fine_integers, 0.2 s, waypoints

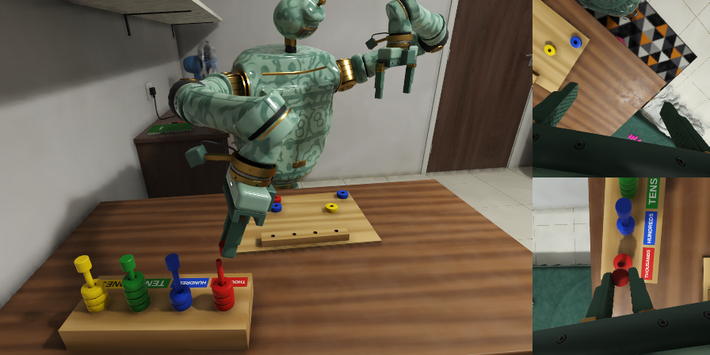R 611 -463 177, -9 -35 -93, -97 26 0, 20. L 383 173 320, 1 1 -100, 0 100 1, 110. Camera 996 -588 477, -81 42 -42, 48 87 -5
61121,-46320,17715,17226,-22478,3241,2049,38272,17280,32041,-78,31365,94,11000

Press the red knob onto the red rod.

60980,-46882,17760,17227,-22481,3246,49,38266,17267,32047,-98,31370,58,11000
